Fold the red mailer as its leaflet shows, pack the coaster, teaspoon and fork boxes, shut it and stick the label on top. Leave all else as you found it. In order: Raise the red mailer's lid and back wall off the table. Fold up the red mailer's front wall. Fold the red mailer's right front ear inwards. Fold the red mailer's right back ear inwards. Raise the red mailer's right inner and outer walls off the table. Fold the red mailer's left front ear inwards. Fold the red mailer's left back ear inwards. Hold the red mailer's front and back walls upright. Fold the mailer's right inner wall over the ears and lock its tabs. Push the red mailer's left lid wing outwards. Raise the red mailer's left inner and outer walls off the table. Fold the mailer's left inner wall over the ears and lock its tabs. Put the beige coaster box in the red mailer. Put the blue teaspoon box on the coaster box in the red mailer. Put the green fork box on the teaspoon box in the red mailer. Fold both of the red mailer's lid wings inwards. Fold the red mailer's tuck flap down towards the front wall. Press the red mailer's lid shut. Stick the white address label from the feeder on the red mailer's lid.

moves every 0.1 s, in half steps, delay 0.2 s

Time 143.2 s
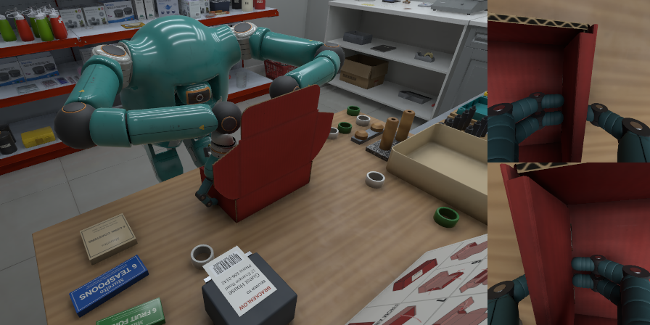C535 R482633395487599491579516559009t500485628i512511628m488511628e416572388 L532627431512599509580485559009t500513627i512486629m488487628e565570489

R500450500503496497500t500496501i500506502m500505501 L501458503498504504500t500506502i500495501m500494501
R497428503508490492500t500493502i500509502m500509502 L500446504496508509500t500509502i500493501m500492501
R492410508511486489500t500498500i500504501m500504501 L496432509493512512500t500504501i500497501m500497501
R481398520511486489500t500493500i500507501m500508501 L488418523493514512500t500507502i500493501m500494501
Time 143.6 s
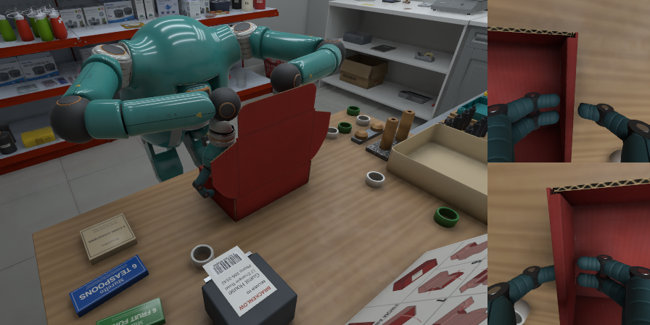C535 R482623395489599492578514561021t500479629i512518629m488518629e415568388 L532618432510599508581487557022t500520629i512481629m488480629e566566489

R469398533510488491500t500498500i500502501m500503501 L482410534493512512500t500503500i500497501m500498501e516456530
R467418534508490492500t500495501i500505501m500505501 L481422535494510508500t500505501i500495501m500495501e511440531
R471444527t500497500 L483442530498506506500t500503499e507450525
R485472515503498499500t500497500m500503500 L491470516t500502500i500497500m500497500e502472512
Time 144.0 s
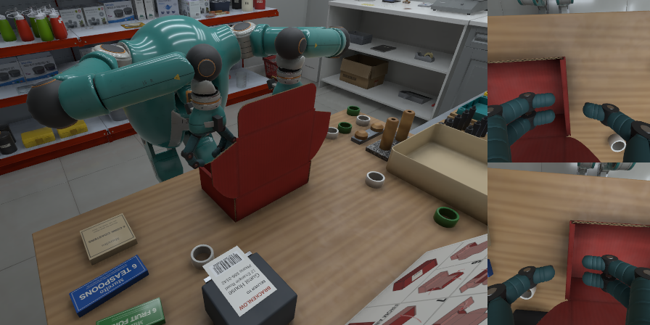C535 R478601400497600499572503569033t500474629i512524631m488524631e408559388 L529600437502600501587498550034t500526630i512475630m488475630e569559495

R496492505 L498492506e502494505
hold
hold
hold
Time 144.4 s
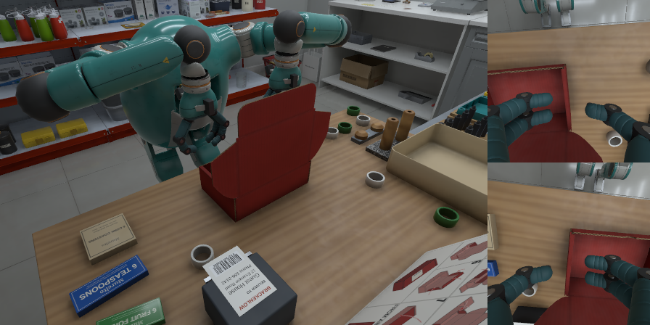C535 R475596403499600500571501570039t500471629i512527631m488527631e405556388 L527595440500600500588500548039t500529630i512472631m488472631e570551499

hold
L498502499
hold
hold
hold
